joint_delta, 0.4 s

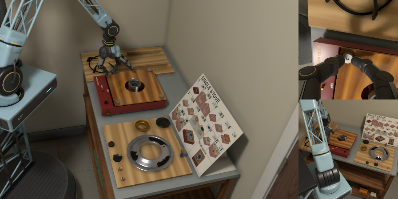R joints -81 33 -19 115 17 35 6, 307 537 106, 0 0 -100, 72 69 0, 13, tips 0 -20 176, 30 124 157, 0 16 178, -30 125 157. Torso joints 482. Base. Camera 999 -851 1247, -23 72 -65, 93 37 8

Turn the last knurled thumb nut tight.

R478513473501534496601487t500505498i500494505m500490496r500493505 B500500500
